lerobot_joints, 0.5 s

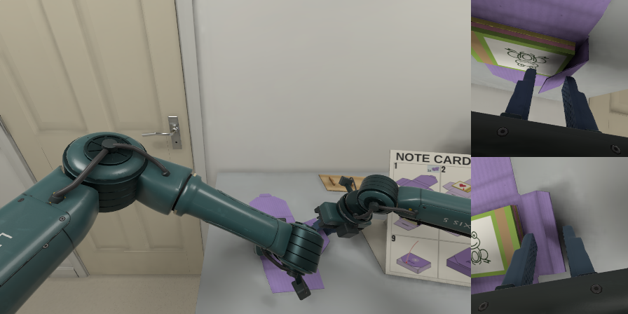R joints 86 68 -95 113 -104 59 51, 487 -267 36, 39 19 -90, 2 -98 -20, 31. L joints 102 -12 -114 94 -123 79 -62, 465 -115 49, 71 2 -71, -3 100 0, 31. Torso joints 319. Base. Camera 121 -5 457, 89 -5 -45, -6 -100 0
{"right_j1.pos": 86.4, "right_j2.pos": 67.6, "right_j3.pos": -95.3, "right_j4.pos": 113.3, "right_j5.pos": -104.5, "right_j6.pos": 58.6, "right_j7.pos": 50.8, "right_grip.pos": 28, "left_j1.pos": 102.2, "left_j2.pos": -11.7, "left_j3.pos": -114.5, "left_j4.pos": 93.7, "left_j5.pos": -123.5, "left_j6.pos": 78.8, "left_j7.pos": -62.5, "left_grip.pos": 28, "t1.pos": 318.8, "forward.pos": 0.0, "left.pos": 0.0, "turn_left.pos": 0.0}

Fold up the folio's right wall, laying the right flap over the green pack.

{"right_j1.pos": 87.2, "right_j2.pos": 61.5, "right_j3.pos": -94.1, "right_j4.pos": 102.8, "right_j5.pos": -96.0, "right_j6.pos": 63.0, "right_j7.pos": 43.2, "right_grip.pos": 89, "left_j1.pos": 101.6, "left_j2.pos": -11.4, "left_j3.pos": -115.3, "left_j4.pos": 94.0, "left_j5.pos": -124.3, "left_j6.pos": 78.4, "left_j7.pos": -61.8, "left_grip.pos": 29, "t1.pos": 318.7, "forward.pos": 0.1, "left.pos": 0.0, "turn_left.pos": 0.0}
